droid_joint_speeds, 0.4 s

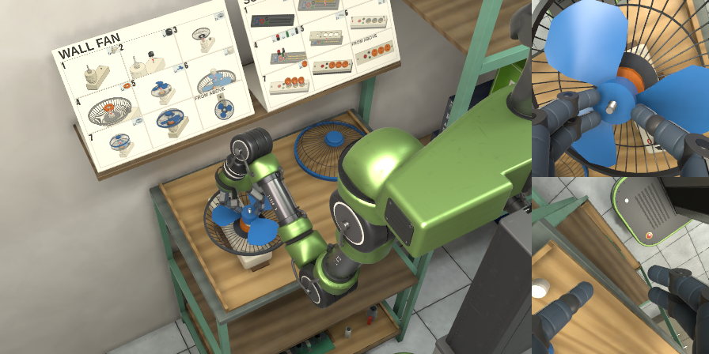R joints -4 -42 143 -12 -67 -139, 263 -200 997, 1 22 -98, -85 52 11, 52, tips 0 -35 146, 12 34 147, -12 34 147. L joints 5 9 115 -23 -106 -136, 490 278 1060, -12 -18 -98, 49 84 -21, 28, tips 0 18 145, 12 -28 147, -12 -25 146. Torso joints 758. Base. Camera -407 675 2354, 57 -29 -77, -47 -88 -1

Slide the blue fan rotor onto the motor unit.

[0.00, 0.00, 0.00, 0.00, 0.00, 0.00, 0.59, 0.000, 0.000, 0.000, 0.000, 0.000, 0.000, 0.000, 0.000, 0.000, 0.00, 0.00, 0.00, 0.00, 0.00, 0.00, 0.74, 0.000, 0.028, 0.006, 0.000, -0.028, 0.005, 0.000, -0.025, 0.005, 0.000, 0.000, 0.000, 0.000]
